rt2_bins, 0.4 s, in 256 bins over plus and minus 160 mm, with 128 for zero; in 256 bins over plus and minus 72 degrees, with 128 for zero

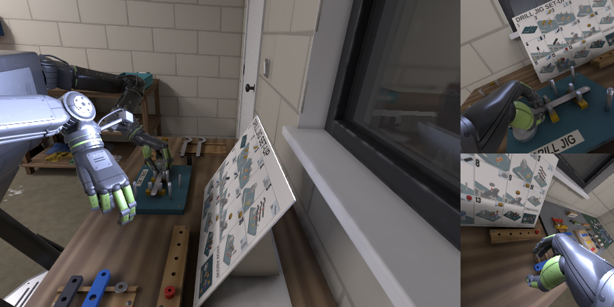R 439 -272 124, 0 0 -100, 71 -70 0, 47, tips 15 16 124, 24 78 125, 6 78 126, -10 40 66, -22 39 59. L 464 40 48, 22 -31 -92, -97 1 -23, 9, tips 16 -35 124, 24 -57 124, 9 -60 126, -10 -43 56, -22 -42 51. Base. Camera 638 -717 478, 7 90 -43, 100 -5 6

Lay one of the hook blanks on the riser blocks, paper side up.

0 128 128 128 128 128 128 130 128 128 128 128 128 128 128 128 128 128 128 128 128 128 128 128 128 127 128 128 128 255 128 128 128 128 128 128 128 128 128 128 128 128 128 128 128 128 128 128
